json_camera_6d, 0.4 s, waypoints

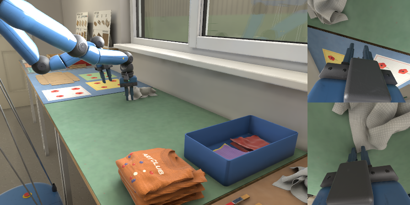R -137 -26 1391, 5 94 33, 98 -12 17, 16. L -280 -135 1466, 16 90 41, -83 35 -44, 30. Base. Camera 1209, 0 -95 -32
{"right": {"position": [-0.137, -0.026, 1.391], "rotation": [-0.200, -0.316, 0.927, 0.978, -0.117, 0.171], "gripper": 0.016}, "left": {"position": [-0.280, -0.135, 1.466], "rotation": [0.536, 0.270, -0.800, -0.828, 0.351, -0.437], "gripper": 0.030}, "base": [0.000, 0.000, 0.000]}

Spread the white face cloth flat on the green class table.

{"right": {"position": [-0.136, -0.023, 1.393], "rotation": [-0.200, -0.316, 0.928, 0.978, -0.115, 0.171], "gripper": 0.008}, "left": {"position": [-0.279, -0.135, 1.467], "rotation": [0.536, 0.270, -0.800, -0.828, 0.349, -0.438], "gripper": 0.030}, "base": [0.000, 0.000, 0.000]}
